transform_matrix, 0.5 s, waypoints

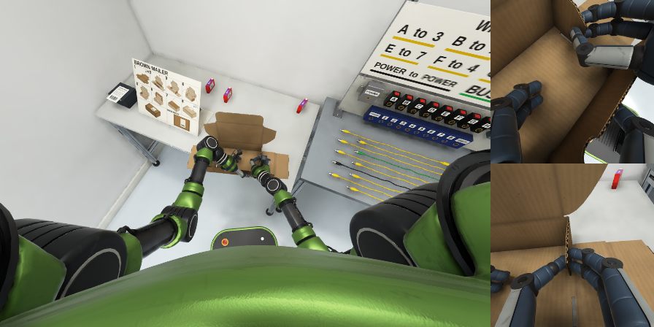R 513 -125 821, 84 -17 -52, -20 -98 0, 0, tips 0 -13 143, 12 3 144, -12 2 146. L 476 -24 810, 15 -53 -84, -91 -40 9, 89, tips 0 54 145, 12 -53 147, -12 -52 146. Base. Camera 89 -6 1679, 42 -4 -91, -8 -100 0
right matrix: 0.509 -0.202 0.837 0.513 -0.107 -0.979 -0.172 -0.125 0.854 -0.002 -0.520 0.821; gripper: 0.000; thumb: 0.000 -0.013 0.143; index: 0.012 0.003 0.144; middle: -0.012 0.002 0.146
left matrix: 0.381 -0.912 0.150 0.476 -0.749 -0.400 -0.529 -0.024 0.542 0.089 -0.835 0.810; gripper: 0.089; thumb: 0.000 0.054 0.145; index: 0.012 -0.053 0.147; middle: -0.012 -0.052 0.146
base: 0.000 0.000 0.000

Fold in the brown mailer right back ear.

right matrix: 0.471 -0.202 0.859 0.511 -0.096 -0.979 -0.178 -0.125 0.877 0.001 -0.481 0.816; thumb: 0.000 -0.003 0.139; index: 0.012 -0.003 0.142; middle: -0.012 -0.010 0.140
left matrix: 0.409 -0.905 0.121 0.475 -0.739 -0.406 -0.538 -0.023 0.536 0.130 -0.834 0.802; gripper: 0.094; thumb: 0.000 0.052 0.146; middle: -0.012 -0.065 0.146
